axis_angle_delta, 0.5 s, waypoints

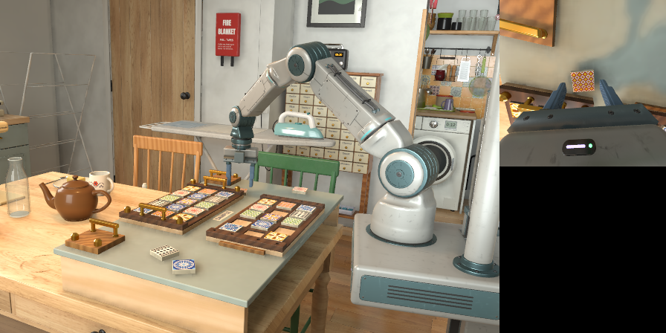R 551 -336 149, 0 0 -100, -99 -10 0, 64. Base. Camera 201 1093 556, 21 -95 -23, -97 -23 4

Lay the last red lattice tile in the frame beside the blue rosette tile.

position: -0.1 0.0 -2.2; rotation: -0.08 0.04 1.00 0.5
base: 0.0 0.0 0.0
